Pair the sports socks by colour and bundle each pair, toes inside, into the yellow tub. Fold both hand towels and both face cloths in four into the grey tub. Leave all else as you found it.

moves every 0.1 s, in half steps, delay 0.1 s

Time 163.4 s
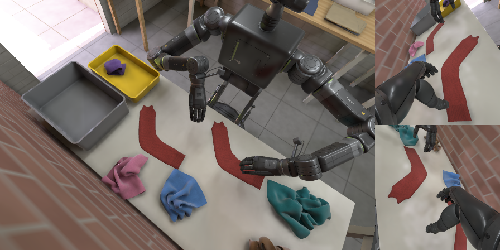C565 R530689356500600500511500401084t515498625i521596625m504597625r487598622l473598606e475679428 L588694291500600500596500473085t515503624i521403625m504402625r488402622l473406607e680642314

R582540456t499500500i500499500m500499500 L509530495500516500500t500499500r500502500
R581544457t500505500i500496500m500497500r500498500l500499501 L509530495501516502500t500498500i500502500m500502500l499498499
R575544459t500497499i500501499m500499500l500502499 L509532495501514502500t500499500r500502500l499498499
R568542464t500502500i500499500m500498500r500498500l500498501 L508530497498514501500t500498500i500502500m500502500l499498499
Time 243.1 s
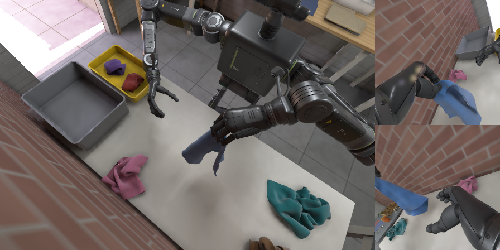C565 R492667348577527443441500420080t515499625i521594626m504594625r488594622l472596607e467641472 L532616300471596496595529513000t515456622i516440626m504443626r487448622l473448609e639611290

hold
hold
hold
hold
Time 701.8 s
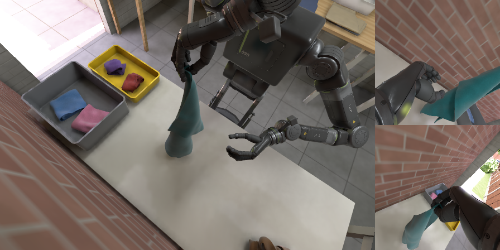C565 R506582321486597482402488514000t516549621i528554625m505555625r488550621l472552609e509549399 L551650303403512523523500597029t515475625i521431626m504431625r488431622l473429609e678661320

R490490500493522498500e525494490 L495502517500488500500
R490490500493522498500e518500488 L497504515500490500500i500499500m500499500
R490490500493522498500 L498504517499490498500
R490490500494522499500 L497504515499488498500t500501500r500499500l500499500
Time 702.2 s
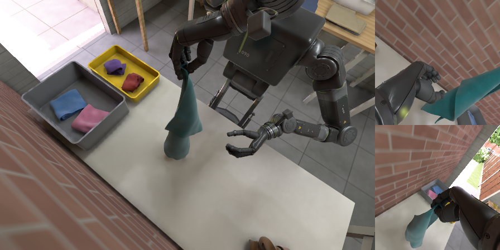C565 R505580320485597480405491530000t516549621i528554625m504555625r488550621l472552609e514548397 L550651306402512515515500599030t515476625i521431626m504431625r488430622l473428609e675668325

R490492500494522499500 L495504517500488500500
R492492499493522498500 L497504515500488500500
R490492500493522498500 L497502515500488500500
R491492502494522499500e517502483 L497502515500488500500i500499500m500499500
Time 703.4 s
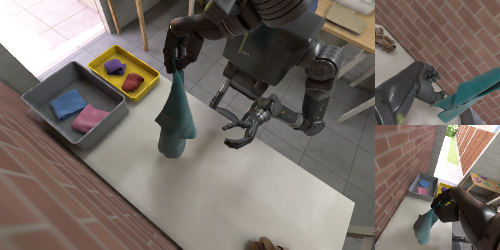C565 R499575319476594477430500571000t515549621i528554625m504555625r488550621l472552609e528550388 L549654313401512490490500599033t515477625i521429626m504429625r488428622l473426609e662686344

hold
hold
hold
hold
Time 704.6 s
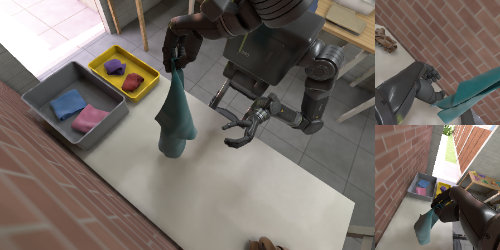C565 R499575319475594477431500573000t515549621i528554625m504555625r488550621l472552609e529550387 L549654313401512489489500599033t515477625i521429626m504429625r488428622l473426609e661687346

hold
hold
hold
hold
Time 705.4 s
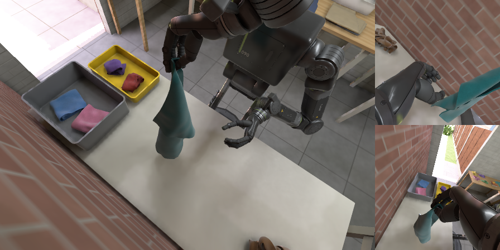C565 R499575319475594477431500573000t515549621i528554625m504555625r488550621l472552609e529550387 L549654313401512489489500599033t515477625i521429626m504429625r488428622l473426609e661687346

R501500507502474499500e472482535 L496492495500510500500
R500498510502468499500e460484540 L496488495500514500500
R499500508502468499500e458490537 L496490495500514500500
R498500507502466499500 L496488495500512500500
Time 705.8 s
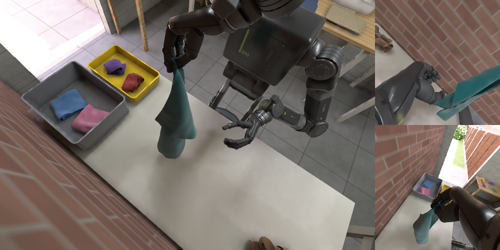C565 R500575320479594474420499560000t515549621i528554625m504555625r488550621l472552609e524547392 L548653313401512496496500600033t515477625i521429626m504429625r488428622l473426609e663684341

R498498507503468500500 L498488494500512500500r500501500l500501500
R499498508503468500500 L499488496500512500500
R502500509502468499500 L498490494500512500500
R499500508500468500500 L496490495500512500500
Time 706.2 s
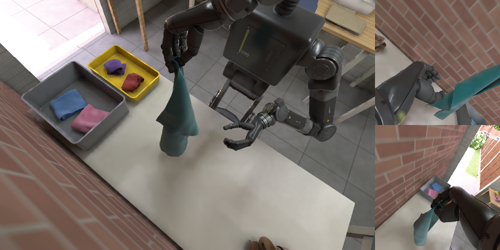C565 R500575320486595471408498539000t515549621i528554625m504555625r488550621l472552609e517545400 L548651312401511505505500600033t515477625i521429626m504429625r488429622l473427609e667679334

R498500507501468502500 L496490495498512501500t500499500i500501500m500501500
R498500507503466500500 L496490495498512501500
R499500508503466500500 L495490494500514500500
R499500508500468500500e476498534 L495490494500514500500
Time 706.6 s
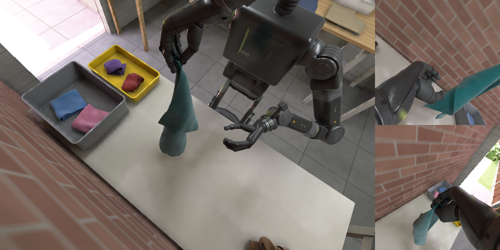C565 R501576322493595470401497516000t516549621i528554625m504555625r488550621l472552609e511544407 L548649311401511513513500599032t515477625i521430626m504430625r488429622l473427609e670674329

R499500506500468500500 L496490495500512500500r500501500
R501500507503468500500 L496490495500512500500
R501500507503468500500 L496488495500512500500
R498500507501468502500 L495490494500512500500
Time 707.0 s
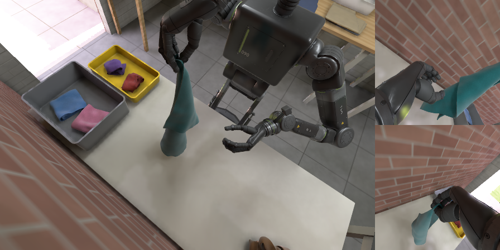C565 R501576323499596471400496493000t516549621i528554625m504555625r488550621l472552609e506544413 L547647309403511522523500597032t515476625i521430626m504430625r488430622l473427609e672668323

R498500507501468502500 L495490494501512502500l500501500
R498500507501468502500 L496490495501512502500
R499500506500468500500 L496490495500512500500
R501500507500468500500e476512524 L498490494500512500500
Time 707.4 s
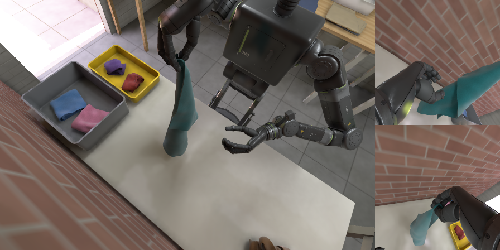C565 R501577324504596472405495470000t516549620i528554625m504555625r488550621l472552609e499547418 L546645309405510531531500595032t515477625i521430626m504430625r488430622l473428609e674662318

R501500507501466502500 L498490494500514500500t500499500i500501500m500501500
R501498507501466502500 L496490495500514500500
R499498506501468502500 L495490494498512501500
R499500506501468502500 L495490494500512500500
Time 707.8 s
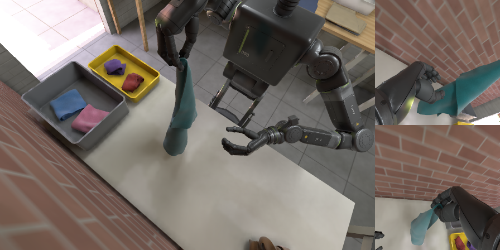C565 R502577325510596475415495448000t516549620i528554625m504555625r488550621l472552609e493550423 L546644307409509540540500592030t515476625i521431626m504431625r488430622l473428609e676655313

R499500506500468503500 L495490494500512500500r500501500
R501500507498468501500 L496490495500512500500
R501500507500468500500 L496490495500512500500
R501500507501468502500e479518512 L496488495500514500500
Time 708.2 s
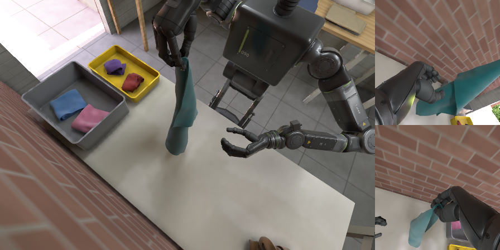C565 R502577326514596477429494430000t516550620i528554625m504555625r488550621l472552609e488554426 L545642306413509548548500588030t515476625i521431626m504431625r488431622l473428609e676649309

R499500506500468503500 L496490495500514500500t500499500i500501500m500501500l500501500
R502500506500466503500 L496490495500512500500
R502500506500466500500 L496490495500512500500
R501500507500468500500 L496488495501512502500
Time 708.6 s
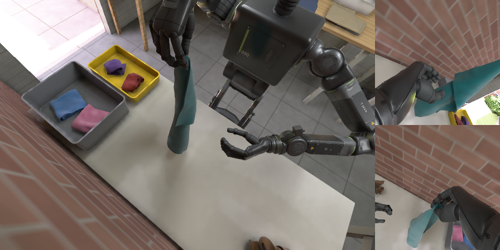C565 R503578327517597482448493415000t516550620i528554625m504555624r488550621l472552609e483559427 L545640305417509556556500583028t515475625i521432626m504432625r488431622l473429609e676640304

R499500506498468501500 L495488494501512502500
R502500506498468501500 L496490495500512500500
R501500507498468501500e487518500 L498490494500512500500
R501500507500468503500 L498490494500512500500
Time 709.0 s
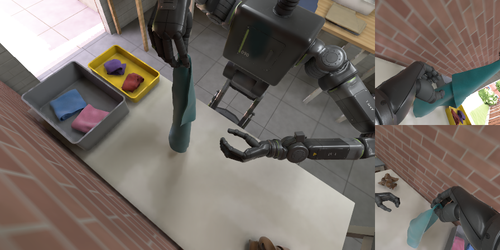C565 R503578328520597485469492405000t516550620i528554625m504555624r488550621l472552609e479564427 L544638304423508563563500578028t515475625i521432626m504432625r488431622l473429609e674629300

R502498506500468503500 L496490495500512500500t500499500r500501500l499501500
R503498507498468501500 L495488497498514501500
R502500506498468501500 L496490495500514500500
R501500507498466501500 L496490495500512500500
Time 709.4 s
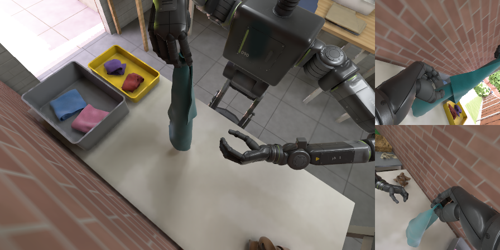C565 R504578329521597489492491401000t516550620i528554625m504555624r488550621l472552609e476568426 L544636303429507570570500571027t515474625i521432626m504432625r488432622l472430609e671621297

R503500507498466501500 L495490497500512500500i500501500m500501500
R503498507498468501500 L496490498500512500500
R503500507498470501500e494510487 L497490497500512500500
R501500504500482500500 L499492498
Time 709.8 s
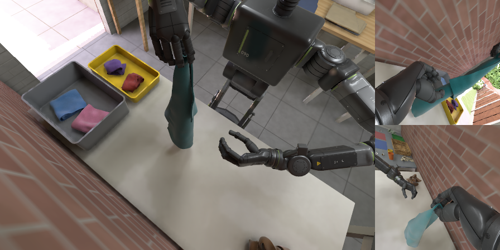C565 R504579330521597493515490402000t516550620i528554625m504555624r488550621l472552609e474572423 L543635302435507576576500565026t515474625i521433626m504433625r488432622l472430609e667616295

R501498504500492500500
hold
hold
hold
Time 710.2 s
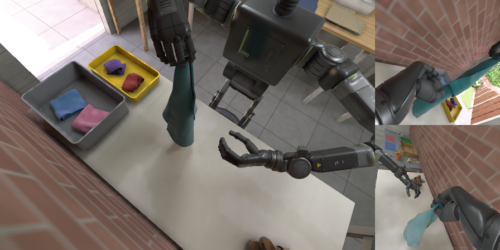C565 R504579330522597495522490403000t516550620i528554625m504555624r488550621l472552609e474572422 L543634301437507577577500564026t515474625i521433626m504433625r488432622l472430609e666614294

hold
hold
R503496503
R503496503
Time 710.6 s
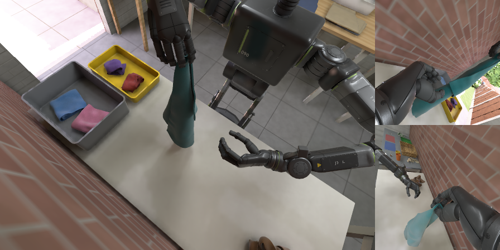C565 R504579330522597495521490403000t516550620i528554625m504555624r488550621l472552609e474572422 L543634301437507577577500564026t515474625i521433626m504433625r488432622l472430609e666614294

hold
hold
hold
hold
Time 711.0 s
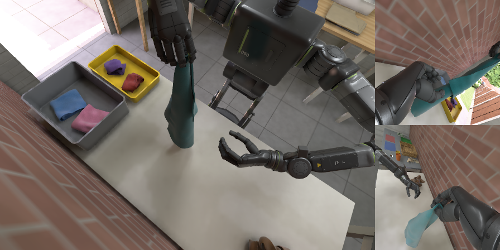C565 R504579330522597495521490403000t516550620i528554625m504555624r488550621l472552609e474572422 L543634301437507577577500564026t515474625i521433626m504433625r488432622l472430609e666614294

hold
hold
hold
hold
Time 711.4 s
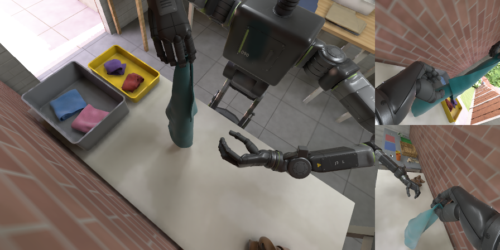C565 R504579330522597495521490403000t516550620i528554625m504555624r488550621l472552609e474572422 L543634301437507577577500564026t515474625i521433626m504433625r488432622l472430609e666614294

hold
hold
hold
hold
hold
